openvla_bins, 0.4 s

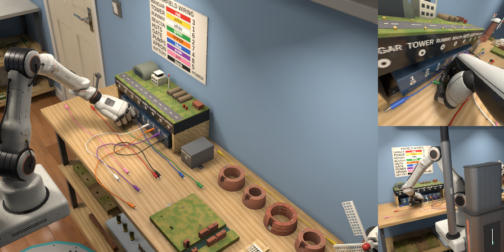R -300 -26 2052, 22 56 80, 91 17 -38, 0, tips 25 52 154, 26 77 156, 9 61 97, -14 57 87, -30 57 78. Base. Camera 1181, 0 -81 -59

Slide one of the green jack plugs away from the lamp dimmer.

109 122 130 128 112 117 0 127 124 130 127 132 131 128 128 124 127 129 125 127 129 124 128 128 128
